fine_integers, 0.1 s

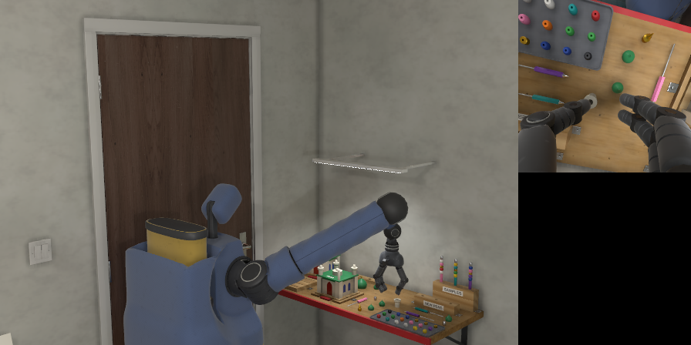R 791 -349 80, -1 1 -100, -12 99 1, 47, tips 0 -35 176, 15 34 178, -15 34 178. Base. Camera -1581 -1869 1049, 71 69 -16, 70 -72 -1
79090,-34941,8029,1899,-31240,-142,4676,0,-3508,17628,1517,3404,17754,-1517,3430,17821,0,0,0

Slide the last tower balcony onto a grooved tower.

79827,-37510,6564,1893,-31292,-41,4694,0,-3518,17625,1517,3461,17750,-1517,3486,17816,-15,6,1
